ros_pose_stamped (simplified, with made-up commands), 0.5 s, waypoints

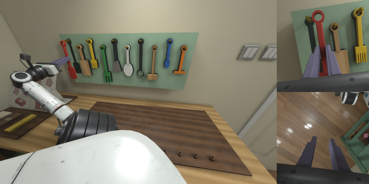R 350 -330 181, 0 0 -100, -1 100 0, 34. L -126 846 386, 50 84 21, 86 -51 0, 15. Base. Head 70 29. Camera 101 85 487, 30 82 -48, 94 -34 0
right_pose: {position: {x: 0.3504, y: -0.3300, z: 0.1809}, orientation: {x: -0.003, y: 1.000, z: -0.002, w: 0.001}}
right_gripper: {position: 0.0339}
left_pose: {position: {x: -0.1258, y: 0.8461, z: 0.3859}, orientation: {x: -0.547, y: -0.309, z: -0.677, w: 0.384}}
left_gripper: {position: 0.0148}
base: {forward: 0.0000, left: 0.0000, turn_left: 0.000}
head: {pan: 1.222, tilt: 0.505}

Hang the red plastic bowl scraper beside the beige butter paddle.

right_pose: {position: {x: 0.3504, y: -0.3300, z: 0.1809}, orientation: {x: -0.002, y: 1.000, z: 0.000, w: 0.003}}
left_pose: {position: {x: -0.1472, y: 0.8831, z: 0.4006}, orientation: {x: -0.526, y: -0.304, z: -0.687, w: 0.399}}
left_gripper: {position: 0.0001}
head: {pan: 1.214, tilt: 0.505}
